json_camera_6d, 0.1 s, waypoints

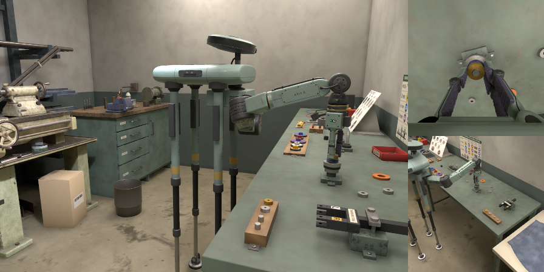R 462 60 1077, 0 98 20, 58 -16 80, 34. Base. Camera 1241, 0 -98 -20
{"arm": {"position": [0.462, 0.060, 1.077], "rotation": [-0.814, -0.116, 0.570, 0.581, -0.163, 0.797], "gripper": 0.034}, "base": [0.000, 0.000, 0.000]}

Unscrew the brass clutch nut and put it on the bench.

{"arm": {"position": [0.462, 0.058, 1.077], "rotation": [-0.950, -0.061, 0.306, 0.312, -0.189, 0.931], "gripper": 0.025}, "base": [0.000, 0.000, 0.000]}
